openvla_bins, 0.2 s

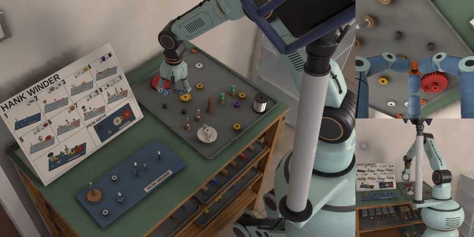R -13 -95 1475, 1 64 76, -84 -41 36, 13, tips 0 -15 132, 12 7 131, -12 7 131. Base. Camera 1162, 0 -65 -76

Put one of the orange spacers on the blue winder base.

111 159 101 128 129 129 0 128 128 128 128 128 128 128 128 128 128 128 128
